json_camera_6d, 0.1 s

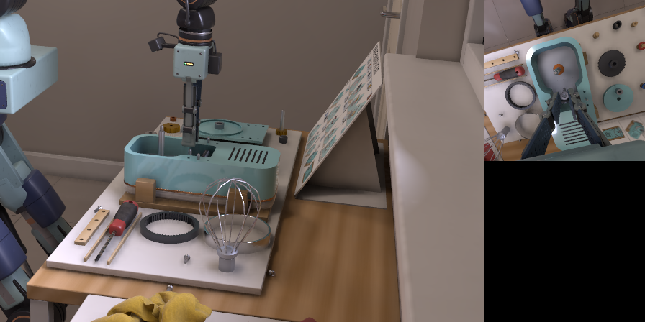R -100 -54 1530, -7 93 36, 15 -35 93, 19. Base. Camera 1366, 6 -93 -35
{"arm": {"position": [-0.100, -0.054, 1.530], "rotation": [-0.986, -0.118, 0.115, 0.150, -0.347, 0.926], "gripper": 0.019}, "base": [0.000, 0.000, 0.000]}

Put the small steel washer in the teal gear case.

{"arm": {"position": [-0.100, -0.051, 1.530], "rotation": [-0.986, -0.118, 0.115, 0.150, -0.348, 0.926], "gripper": 0.013}, "base": [0.000, 0.000, 0.000]}
